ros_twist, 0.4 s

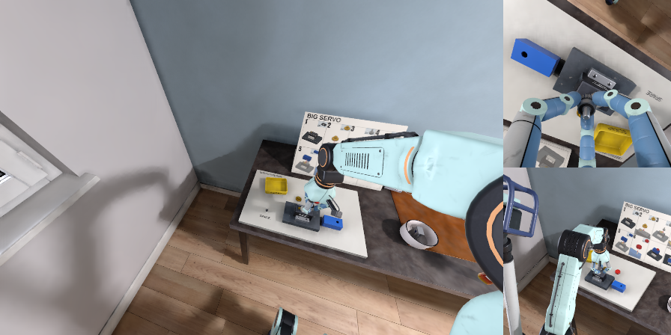R 424 190 116, 0 0 -100, -17 98 0, 18, tips 0 -18 146, 15 8 146, -15 9 146. Base. Camera 51 246 664, 60 30 -74, 45 -89 0

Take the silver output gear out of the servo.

twist: {linear: {x: 0.080, y: -0.080, z: 0.019}, angular: {x: 0.00, y: 0.01, z: -0.43}}
gripper: {position: 0.004}
thumb: {thumb_x: 0.000, thumb_y: 0.000, thumb_z: 0.000}
index: {index_x: 0.000, index_y: 0.000, index_z: 0.000}
middle: {middle_x: 0.000, middle_y: 0.000, middle_z: 0.000}
cmd_vel: {linear: {x: 0.000, y: 0.000}, angular: {z: 0.000}}
